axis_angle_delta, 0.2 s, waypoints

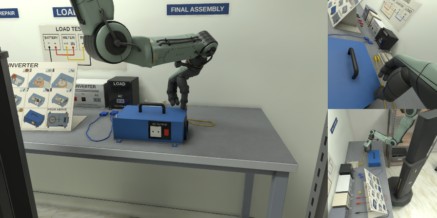R 460 281 110, 0 -1 -100, -26 97 -1, 36, tips 20 25 150, 31 80 149, 8 81 150, -13 49 80. Base. Camera 170 -611 381, 24 92 -30, 97 -25 0

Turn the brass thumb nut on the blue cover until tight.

position: -0.4 1.3 -0.1; rotation: 0.85 0.21 0.48 0.2; gripper: 2.5; thumb: 0.0 1.0 -0.2; index: 0.0 0.1 0.0; middle: 0.0 0.0 0.0; ring: 0.0 -0.1 0.0
base: 0.0 0.0 0.0
